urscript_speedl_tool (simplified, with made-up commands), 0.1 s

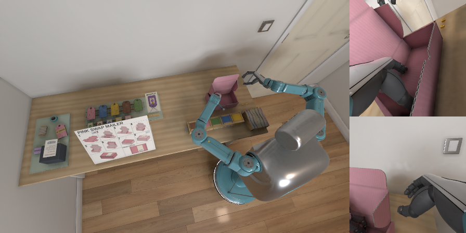R 540 968 740, -72 68 12, -11 -28 95, 36, tips 15 21 125, 21 72 126, 4 72 125. L 352 1135 643, 0 100 3, -46 3 -89, 96, tips 15 10 122, 21 -106 124, 4 -106 126. Base. Camera 1151, 2 91 41, 100 -2 0

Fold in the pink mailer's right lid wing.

right: speedl(in_tool([0.098, 0.047, -0.042, -0.40, -0.29, -0.49]), a=5)
right: rq_move(163)
right: set_thumb([0.000, 0.000, 0.000])
right: set_index([0.000, 0.000, 0.000])
right: set_middle([0.000, 0.000, 0.000])
left: speedl(in_tool([0.000, 0.000, 0.000, 0.00, 0.00, 0.00]), a=5)
left: rq_move(27)
left: set_thumb([0.000, 0.000, 0.000])
left: set_index([0.000, 0.000, 0.000])
left: set_middle([0.000, 0.000, 0.000])
set_base([0.000, 0.000, 0.00])
